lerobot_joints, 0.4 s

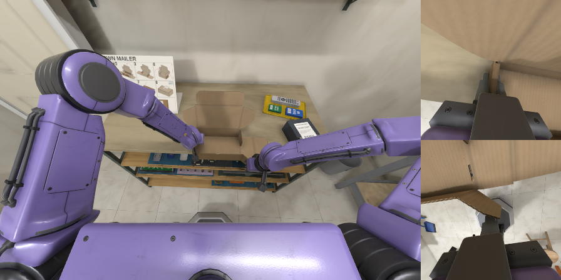R joints 125 47 26 137 -97 -43 99, 344 -171 875, 11 19 -98, -2 -98 -19, 0. L joints 124 -6 24 108 -114 -32 138, 523 74 873, 52 -2 -85, -3 -100 0, 13. Torso joints 794. Base. Head 0 57. Camera 118 -1 1496, 54 0 -84, 0 -100 0
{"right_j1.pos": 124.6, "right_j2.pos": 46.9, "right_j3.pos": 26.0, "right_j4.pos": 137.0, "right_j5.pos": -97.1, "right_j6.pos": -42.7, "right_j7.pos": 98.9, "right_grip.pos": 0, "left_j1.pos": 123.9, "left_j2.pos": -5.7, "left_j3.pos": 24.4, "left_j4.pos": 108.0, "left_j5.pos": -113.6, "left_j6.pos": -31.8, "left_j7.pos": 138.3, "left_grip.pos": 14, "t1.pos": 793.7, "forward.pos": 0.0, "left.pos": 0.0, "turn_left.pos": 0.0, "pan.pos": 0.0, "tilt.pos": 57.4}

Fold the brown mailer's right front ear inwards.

{"right_j1.pos": 125.2, "right_j2.pos": 48.1, "right_j3.pos": 25.3, "right_j4.pos": 134.1, "right_j5.pos": -96.2, "right_j6.pos": -41.0, "right_j7.pos": 93.6, "right_grip.pos": 0, "left_j1.pos": 122.2, "left_j2.pos": -4.9, "left_j3.pos": 24.6, "left_j4.pos": 108.0, "left_j5.pos": -116.8, "left_j6.pos": -33.9, "left_j7.pos": 141.1, "left_grip.pos": 6, "t1.pos": 793.0, "forward.pos": 0.0, "left.pos": 0.0, "turn_left.pos": 0.0, "pan.pos": 0.1, "tilt.pos": 57.2}
